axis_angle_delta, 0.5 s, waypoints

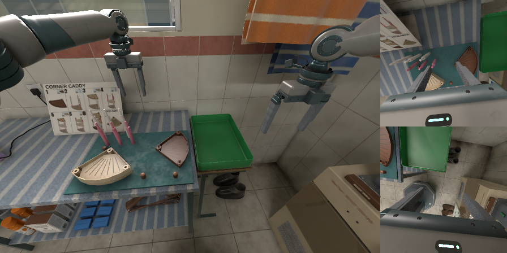R 476 -370 267, 0 0 -100, 0 -100 0, 128. L 738 196 295, 0 0 -100, 0 -100 0, 81. Base. Camera 141 -9 583, 76 -7 -64, -9 -100 0

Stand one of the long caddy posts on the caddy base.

right position: 0.0 0.0 0.0
left position: 1.6 10.3 -6.8; rotation: 0.49 0.86 0.09 0.1; gripper: 4.2
base: 0.0 0.0 0.0
